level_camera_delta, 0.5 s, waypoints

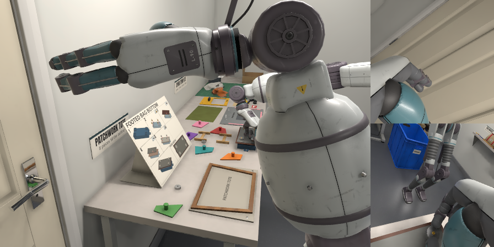R 341 588 1256, 1 100 0, 48 0 -88, 9, tips 24 36 133, 27 76 136, 9 54 93. L -120 48 419, -73 9 68, 66 -19 73, 119, tips 21 14 152, 30 -130 154, 6 -130 154. Base. Camera 636, 0 36 93, 100 1 0

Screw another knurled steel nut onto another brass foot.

R499501503501603501491t502520492i503482490m500500493 L500500500t500500500i500500500m500500500 B500500500
